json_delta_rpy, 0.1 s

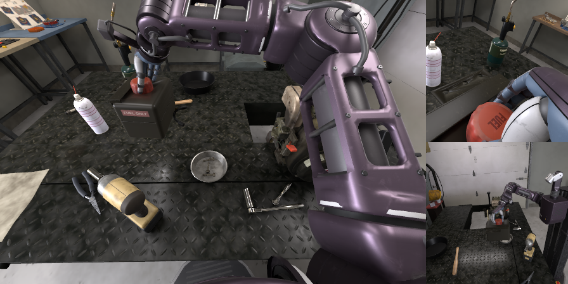R 558 99 350, 0 41 -91, 99 11 5, 45, tips 13 8 105, 15 65 105, 2 66 105, -12 60 103, -23 59 92. Base. Head -12 49. Camera 129 -17 558, 65 -13 -75, -20 -98 0

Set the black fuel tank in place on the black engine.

{"arm": {"position": {"x": -1.9, "y": -4.8, "z": 22.7}, "rotation": {"roll": 0.0, "pitch": -0.1, "yaw": 1.8}, "grip": 0.37}}
